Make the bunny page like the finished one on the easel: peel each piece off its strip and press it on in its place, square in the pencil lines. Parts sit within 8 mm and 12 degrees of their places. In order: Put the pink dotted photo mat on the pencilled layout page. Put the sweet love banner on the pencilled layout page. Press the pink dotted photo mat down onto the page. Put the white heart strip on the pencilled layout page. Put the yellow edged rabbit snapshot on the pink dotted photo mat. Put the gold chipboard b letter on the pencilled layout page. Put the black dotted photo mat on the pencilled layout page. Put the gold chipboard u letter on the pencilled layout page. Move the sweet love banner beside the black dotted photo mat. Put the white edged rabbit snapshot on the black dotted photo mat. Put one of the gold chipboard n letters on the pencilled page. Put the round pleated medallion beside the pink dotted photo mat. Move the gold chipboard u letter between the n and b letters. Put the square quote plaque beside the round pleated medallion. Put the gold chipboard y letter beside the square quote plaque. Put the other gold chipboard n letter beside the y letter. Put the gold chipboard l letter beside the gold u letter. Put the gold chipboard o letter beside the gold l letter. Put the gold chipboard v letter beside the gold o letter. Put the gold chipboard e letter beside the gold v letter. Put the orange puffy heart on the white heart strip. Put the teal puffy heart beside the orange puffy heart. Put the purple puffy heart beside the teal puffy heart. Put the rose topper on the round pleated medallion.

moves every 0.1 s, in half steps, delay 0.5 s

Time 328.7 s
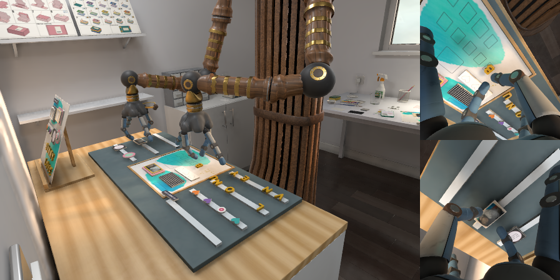C522 R402614561500600500421500439052t500464679i644500659m500536679r354500657e493555612 L482611484500600500575500567010t500516678i639500663m500486677r363500665e582540456

Li503500497
Li502500498
Lt500507503m500492503
Lt500529508m500471508
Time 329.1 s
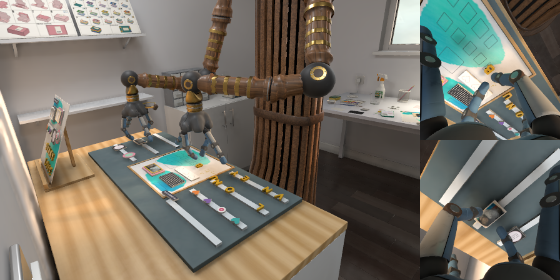C522 R402614561500600500421500439052t500464679i644500659m500536679r354500657e493555612 L482611484500600500575500567014t500517679i644500660m500484679r355500658e582540456

Lt500561508m500439507
Lt500574500m500421498
Lt500553495m500442494
Lt500533492m500467493
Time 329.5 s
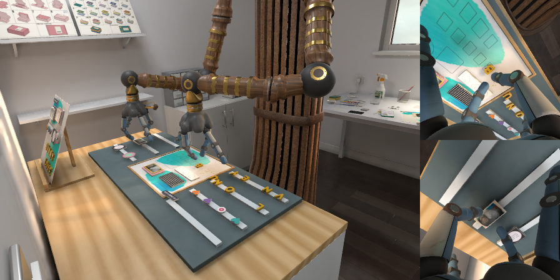C522 R402614561500600500421500439052t500464679i644500659m500536679r354500657e493555612 L482611484500600500575500567022t500521681i646500657m500479681r354500657e582540456

Lt500512495m500483494
Lt500509497m500490497
Lt500503498m500495498
R502500501 L498498493t500486499m500505499
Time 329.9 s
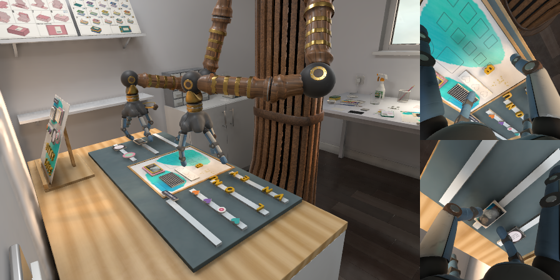C522 R402614561500600500421500439052t500464679i644500659m500536679r354500657e493555612 L482611484500600500575500567175t500598684i646500657m500403683r354500657e582540456

R500502503 L493496482499504502500m500511499
R500504503 L489496471499506502500m500511499
R502506501 L487498467499506502500t500495499m500511500
R502506501 L486498469499504502500m500512500
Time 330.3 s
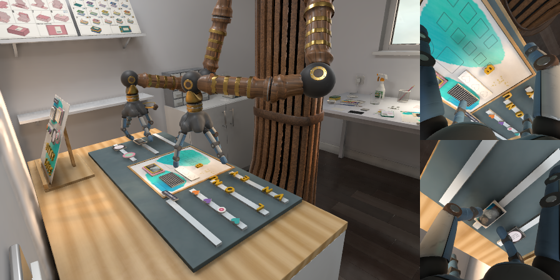C522 R402614561500600500421500439052t500464679i644500659m500536679r354500657e493555612 L482611484500600500575500567195t500608679i646500657m500392679r354500657e582540456

L488498470499504502500t500497500m500513500
L489498469499504502500t500495500m500512500
L487498467499506502500t500493500m500512500
L486498469t500492500m500513500
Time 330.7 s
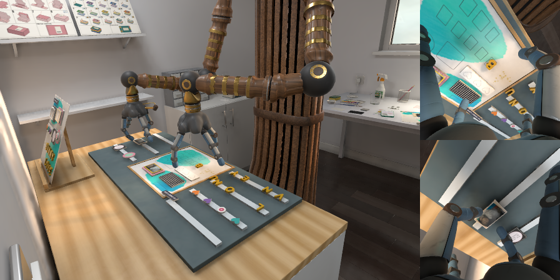C522 R402616562500600500421500439052t500464679i644500659m500536679r354500657e493555612 L479611479500600499577501564168t500592679i646500657m500405679r354500657e581538453

L486498469t500492500m500512500e485486483
L486498469t500492500m500512500e487484485
L489498469t500492500m500512500
L488498470t500492500m500512500
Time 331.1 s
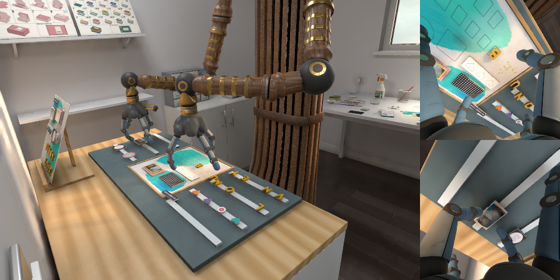C522 R402616562500600500421500439052t500464679i644500659m500536679r354500657e493555612 L476611472499600499579502561147t500586679i646500657m500420679r354500657e579536451

L486498469t500492500m500512500
L486498469t500489500m500512500
L489500469t500488500m500512500
L488498470t500488500m500512496
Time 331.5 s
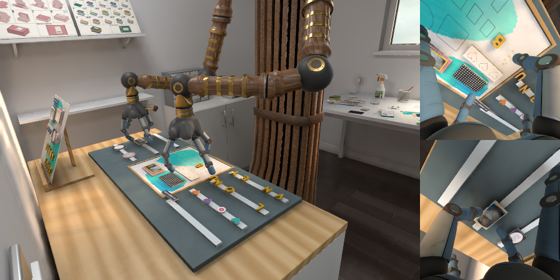C522 R401616562500600500421500439052t500464679i644500659m500536679r354500657e493555612 L473610465499600499579502561122t500576679i646500657m500435679r354500657e576533448

L488498470t500488500m500512492
L486498469t500488500m500511489
L486498469t500488497m500512488e483484487
L486498469t500488492m500511492e481482485
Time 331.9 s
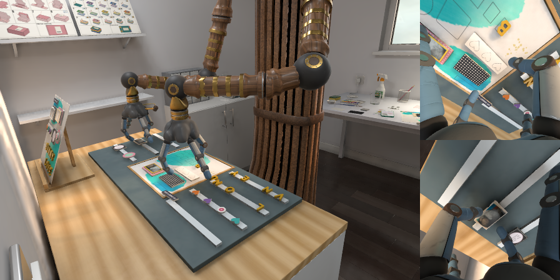C522 R402616562500600500421500439052t500464679i644500659m500536679r354500657e493555612 L469611458499600499579502561095t500563679i646500657m500449679r354500657e574531446

L487498467t500489490m500510496
L489500469t500490488
L488500470t500488491m500506499
L488502470t500491495m500506500
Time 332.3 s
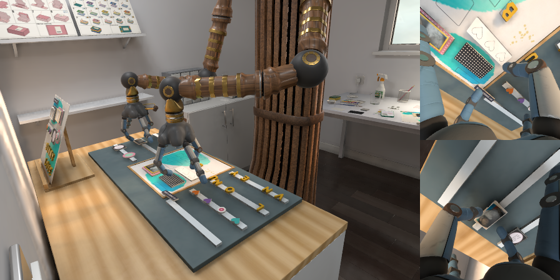C522 R402616562500600500421500439052t500464679i644500659m500536679r354500657e493555612 L466611451499600499579502561064t500548678i646500657m500464667r354500657e570528444

L487502467t500493499m500505500
L488504470t500495500
L486504472t500496500
L489508474t500495500
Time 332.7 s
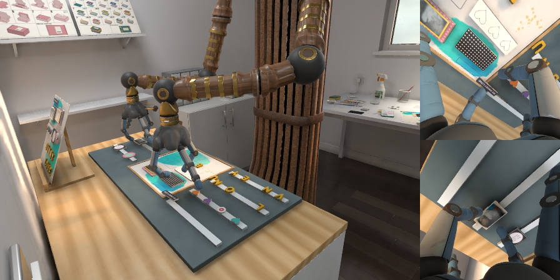C522 R402616562500600500421500439052t500464679i644500659m500536679r354500657e493556612 L463611444499600499579502561039t500533664i646500657m500474663r354500657e567526443

L493510482t500498498i498500502m500503498r501500501
L499508492t500498498i494500505r505500504
L501502498t500498500i499500500m500499500r499500500
Li502500498m500498501
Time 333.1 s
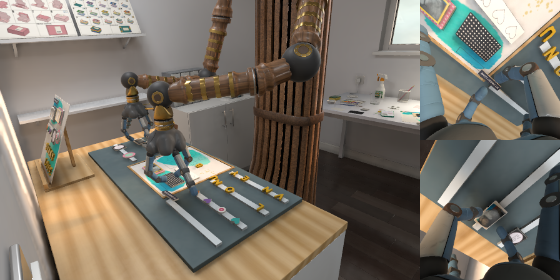C522 R402616562500600500421500439052t500464679i644500659m500536679r354500657e493556612 L459612437499600499579502561026t500525663i646500657m500479663r354500657e563523442

Lt500499501i504500497
hold
hold
hold
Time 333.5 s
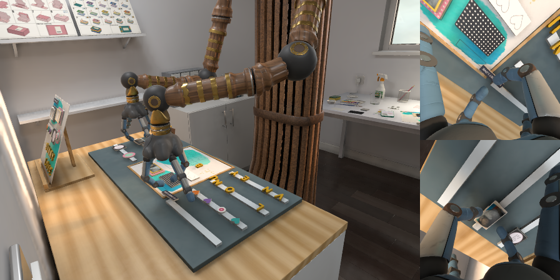C522 R402616562500600500421500439052t500464679i644500659m500536679r354500657e493556612 L458614434499600499579502561021t500522662i642500661m500481662r357500659e562523442

hold
R503498500 L503498500
R504498498
hold
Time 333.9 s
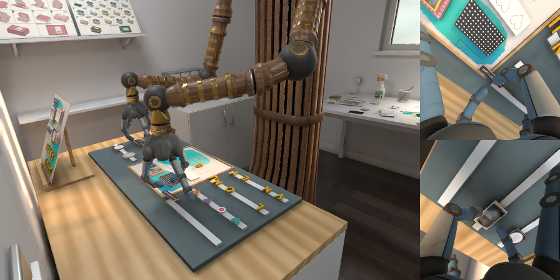C522 R402616562500600500421500439052t500464679i644500659m500536679r354500657e493556612 L458614435499600499579502561022t500521663i646500657m500479663r354500657e562523442

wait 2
L503490500501500498500
L503482500502500497500
L502478501e490484490
L502478504
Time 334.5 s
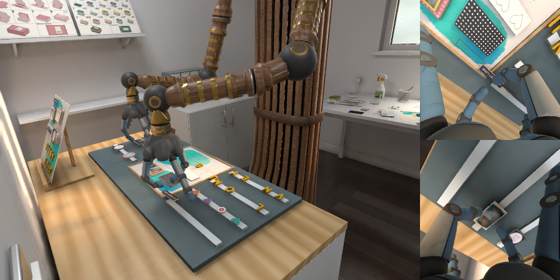C522 R402616561500600500421500439052t500464679i644500659m500536679r354500657e493556612 L458614434499600499579502561022t500521663i646500657m500479663r354500657e562523442

hold
L503494500
hold
L502498501
Lt500501501
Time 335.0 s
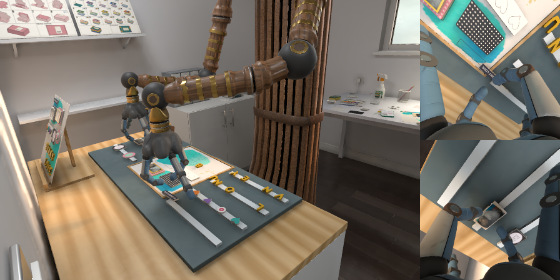C522 R402616561500600500421500439052t500464679i644500659m500536679r354500657e493556612 L458611434500600500579500561022t500521663i646500657m500479663r354500657e561521440

Lt500511508m500490508
Lt500535518m500467517
Lt500566518m500433519
Lt500563510m500433511
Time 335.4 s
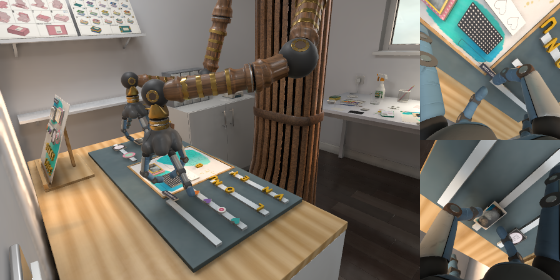C522 R402616561500600500421500439052t500464679i644500659m500536679r354500657e493556612 L458610434500600500579500561022t500521663i646500657m500479663r354500657e561521440

Lt500544500m500446499
Lt500524495
Lt500513497m500485496
Lt500508498
Lt500500499m500499499
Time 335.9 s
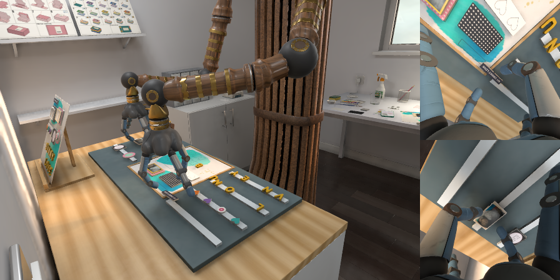C522 R402616561500600500421500439052t500464679i644500659m500536679r354500657e493556612 L458610434500600500579500561119t500571684i646500657m500433684r354500657e561521440

L503498500t500482499m500507499
L504498498t500485499m500511499
L505498496499500502500m500511499
Lt500498500m500511500
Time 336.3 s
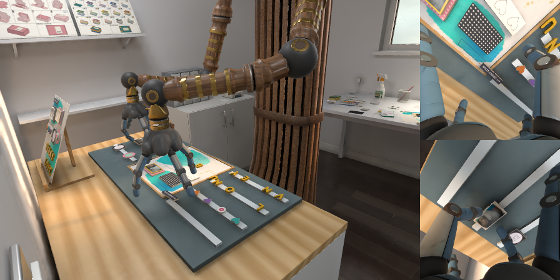C522 R402616561500600500421500439052t500464679i644500659m500536679r354500657e493556612 L458610434500600500579500561194t500607680i646500657m500392680r354500657e561521440

L504498498t500498500m500512500
L504498498499498502500t500496500m500513500
L505498496t500494500m500512500
L507500498t500493500m500512500
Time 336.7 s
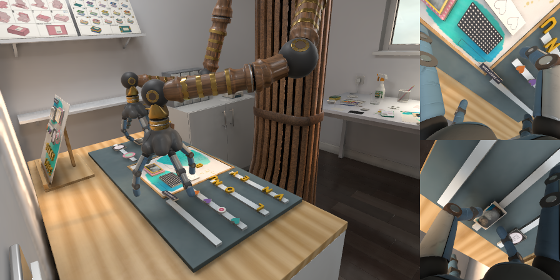C522 R402616561500600500421500439052t500464679i644500659m500536679r354500657e493556612 L459610434500600499579501561170t500592679i646500657m500402679r354500657e562521440

Lt500493500m500512500
L504500498t500493500m500512500
L504500498t500492500m500512500
L504502498t500492500m500512500
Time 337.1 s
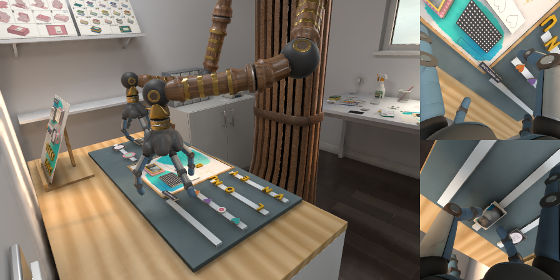C522 R402616561500600500421500439052t500464679i644500659m500536679r354500657e493556612 L459610433499600499579502561151t500588679i646500657m500417679r354500657e563521440

Lt500492500m500512500
L503502500t500492500m500512500
L503502500t500489500m500512500
L503502500t500488500m500512500
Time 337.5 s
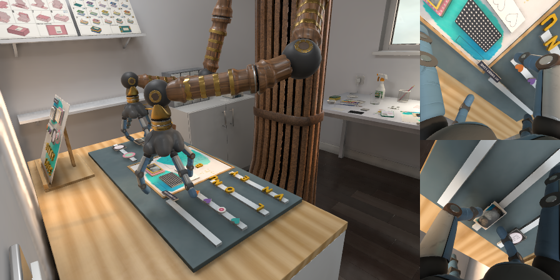C522 R402616561500600500421500439052t500464679i644500659m500536679r354500657e493556612 L460610432499600499579502561127t500578679i646500657m500431679r354500657e564521440

L503502500t500488500m500512500
L503504500t500488500m500512500
Lt500487500m500512500
L502502501t500487500m500512500
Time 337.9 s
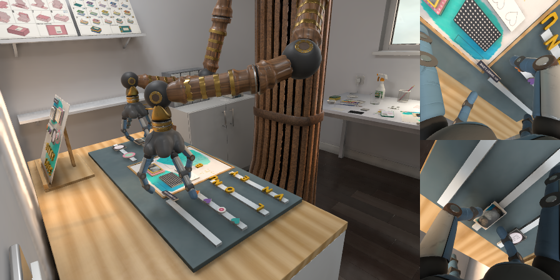C522 R402616561500600500421500439052t500464679i644500659m500536679r354500657e493556612 L460611432499600499579502561106t500569679i646500657m500444679r354500657e564522440

L502502501t500487500m500512500
L503504502t500487500m500513500
Lt500487500m500511500
L502502501t500487500m500506500
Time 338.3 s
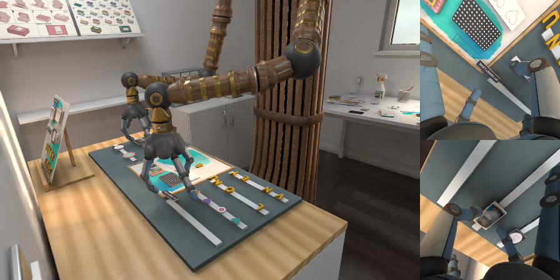C522 R402616561500600500421500439052t500464679i644500659m500536679r354500657e493556612 L460612432499600499579502561076t500554679i646500657m500458679r354500657e564522440

L503504500t500487499m500504499
Lt500497498i498500501m500506497r503500503
L502502501t500498500i499500500m500501500r501500500
L502502501t500499500m500501500
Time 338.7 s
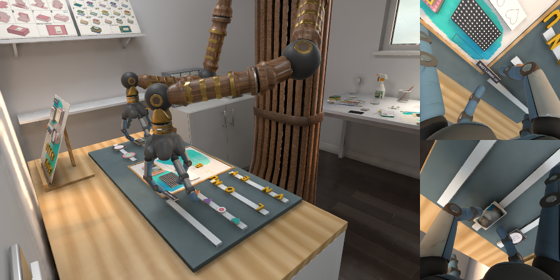C522 R402616561500600500421500439052t500464679i644500659m500536679r354500657e493556612 L460613432499600499579502561044t500537679i646500657m500472679r354500657e564522441

L503502502t500496499i498500502m500502499r502500501
Lt500499500i502500499m500499500r497500497
Lt500499500i501500500m500501500
Lt500499500i497500503m500502500r496500497
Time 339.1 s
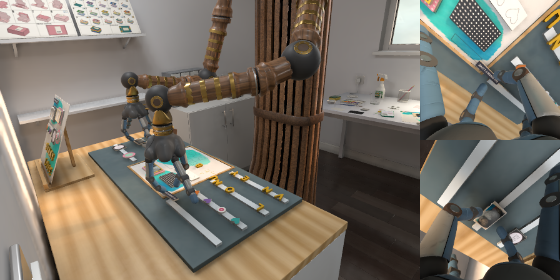C522 R402616561500600500421500439052t500464679i644500659m500536679r354500657e493556612 L460613431499600499579502561026t500525678i644500659m500479678r354500658e563522441

Lm500503499r499500499
Lt500499501i501500499m500498501r495500496
Lt500500501m500497501r496500496
hold
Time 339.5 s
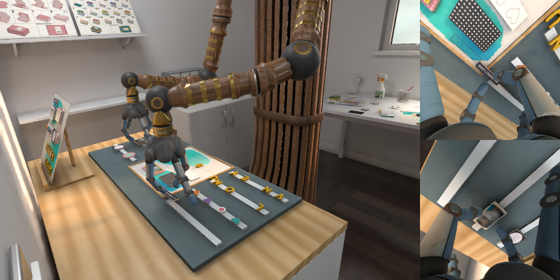C522 R402616561500600500421500439052t500464679i644500659m500536679r354500657e493556612 L460614432499600499579502561024t500523678i646500658m500479678r360500662e564523441

L502500501
R502508501 L502512501
R502520501498500499500 L500528503
R503524502 L500534503
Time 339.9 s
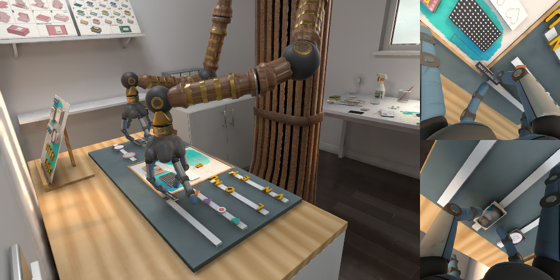C522 R402616561500600500421500439052t500464679i644500659m500536679r354500657e493556612 L460614432499600499579502561022t500522679i643500660m500480678r357500660e564523441

R502520501 L502530501
R502512501 L503516500
hold
L502500501
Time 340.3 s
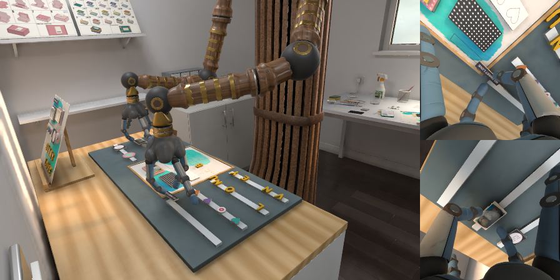C522 R402617561500600500421500439052t500464679i644500659m500536679r354500657e493556612 L460616432499600499579502561024t500522679i644500659m500478679r354500658e563523442

Rt500501500i502500498m500498500 Lt500498500m500502500
Rt500504500m500495500 Lt500495500m500505500
Rm500495500
Rt500504501m500494500 Lt500495500m500505500
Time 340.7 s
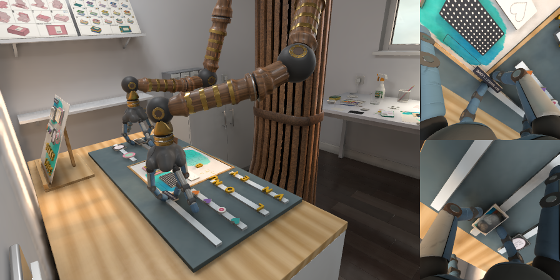C522 R402621561500600499421500439052t500464679i644500659m500536679r354500657e494556612 L460622432499600499579501561024t500522679i644500659m500478679r354500657e562524444

Rt500504501m500495500 Lt500499500
Rt500501500m500497499r501500501 Lt500498498i500500499m500504497r502500502
Rt500502498i500500499m500496498r504500503 Lt500498498i498500501m500504497r505500505
R502494501i499500501r505500504 L502496501t500496498i497500502m500505497r507500506
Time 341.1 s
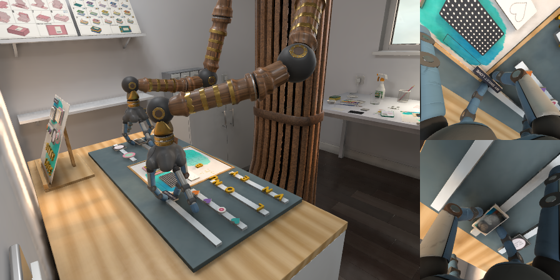C522 R402621561500600499421500439047t500466679i643500660m500534679r354500657e494556612 L460622432499600499579501561018t500518679i644500659m500481679r354500657e562524444

R502490501t500505498i498500501m500494498r505500505 L502488501t500496499
R502484501r507500505 L502482501i502500498m500505499r503500502e494488491
R503480502i499500500r507500505 L503476500501500498500r504500502
R502478501i495500504 L503476500i504500497m500505498r504500503
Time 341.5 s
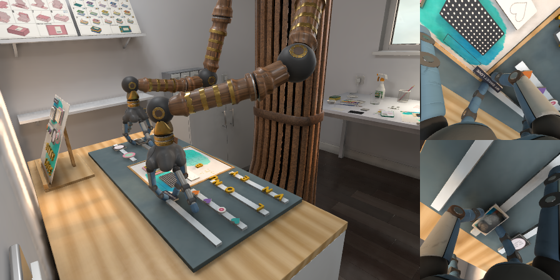C522 R402621561500600499421500439043t500468680i643500660m500531680r354500658e494556612 L460622432499600499579502561015t500517679i642500661m500483679r355500658e562524444

R502482501 L502482501503500500500
R502488501 L502490501
hold
hold
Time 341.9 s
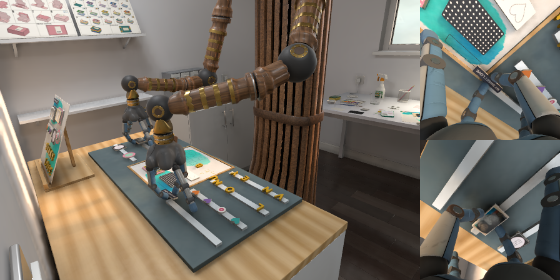C522 R402618562500600499421500439042t500469679i640500663m500531680r364500665e494556612 L460618432499600499579501561014t500517679i635500667m500483680r362500664e562523442

L497490510
L489482521
L478486539
L467496556498502499500
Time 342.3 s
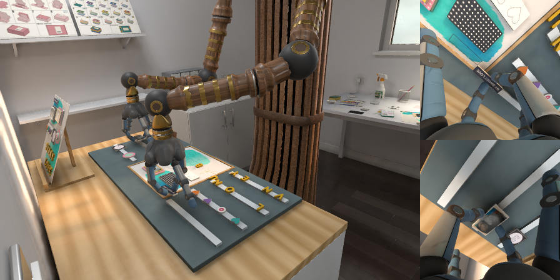C522 R402616562500600499421500439042t500469679i635500666m500531680r365500666e493555612 L460616432499600500579500561014t500517679i638500664m500483679r365500666e562522441

L463502565
L465504562e454496520
L477508543
L489508521
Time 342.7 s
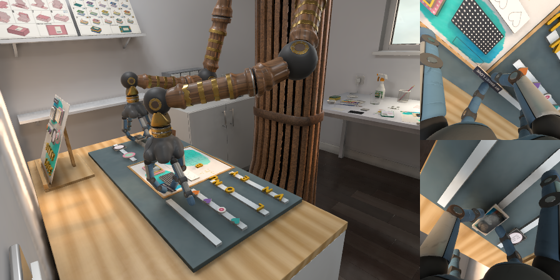C522 R402616561500600499421500439042t500469679i635500667m500531680r365500666e493555612 L457614436499600500579500561014t500517679i639500664m500483679r365500667e560522442

hold
L503500502502500501500
hold
hold
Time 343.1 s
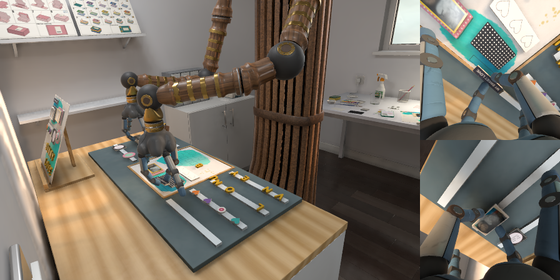C522 R402616562500600499421500439042t500469679i635500667m500531680r365500666e493556612 L450615448500600499579500561014t500517679i639500664m500483679r365500667e552522447

L502508501
L502518501
L502520501
L503516500t500497499m500504498
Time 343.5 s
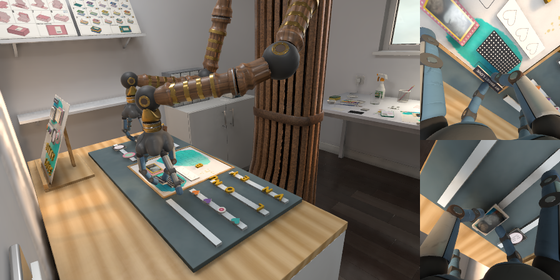C522 R402616562500600499421500439042t500469679i635500667m500531680r365500666e493556612 L449616449500600500579500561014t500517679i639500664m500483679r365500667e552523447

Lt500499500m500501500
L503500500t500501500m500499500
Lm500499500
Lt500502499m500498499
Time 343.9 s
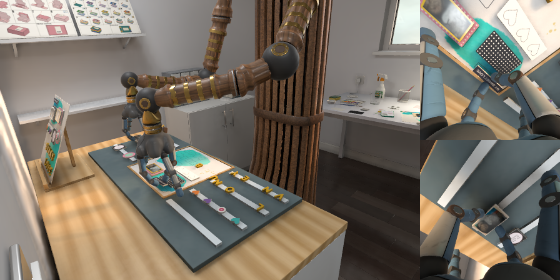C522 R402616562500600499421500439042t500469679i635500667m500531680r365500666e493556612 L449619449500600500579500561014t500517679i639500664m500483679r365500667e551523448

Lt500503500m500497500
Lt500503500m500497500
Lt500501500i503500498m500498500r495500497
Li505500496r492500494
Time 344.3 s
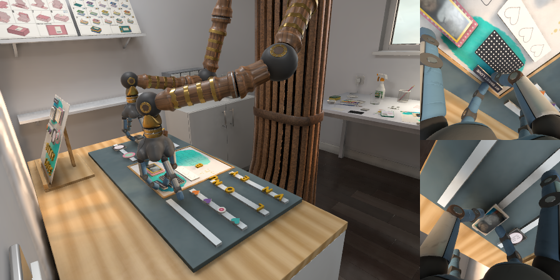C522 R402616562500600499421500439042t500469679i635500667m500531680r365500666e493556612 L449621449500600500579500561016t500518679i639500664m500482680r365500667e551524449

L502490501498500503500i506500495m500500499r492500493
L500482500495500506500m500501500r494500495
L489486494491500511500i503500497r496500496
L478494493490500513500
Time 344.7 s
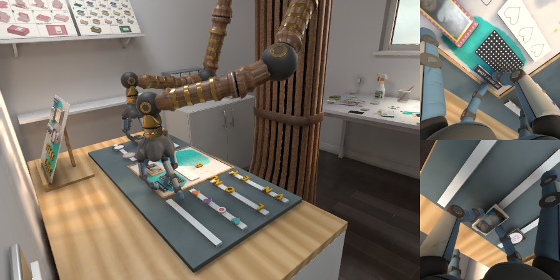C522 R402616562500600499421500439042t500469679i635500667m500531680r365500666e493556612 L449621449500600500579500561022t500521679i639500664m500479679r364500666e551524449

L480500493494500508500
L491504496498500503500r495500496
L498508499r495500496
L502512501
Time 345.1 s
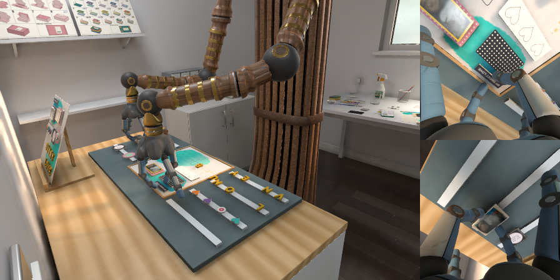C522 R402616562500600499421500439042t500469679i635500667m500531680r365500666e493556612 L448618448497600498579504561021t500520679i645500659m500479679r356500659e553524448

Lr497500497
Rt500503499m500493497r501500501
Lt500502501r499500499
hold
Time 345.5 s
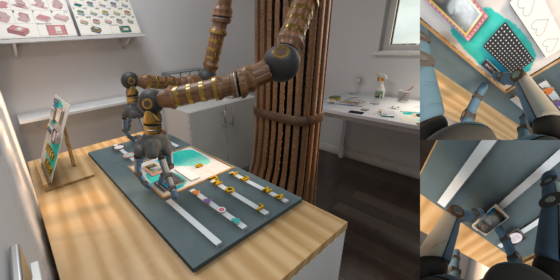C522 R402616562500600499421500439042t500469679i635500667m500531680r365500666e493556612 L444619447492599494579510560021t500520679i646500658m500480679r358500661e552524449

R501496498 Lt500503501
R505484494 L504488501e500492493
R512474484 L511472499t500506502m500497500e509492484
R526474459 L538458494501500498500t500509501m500492500e534498478
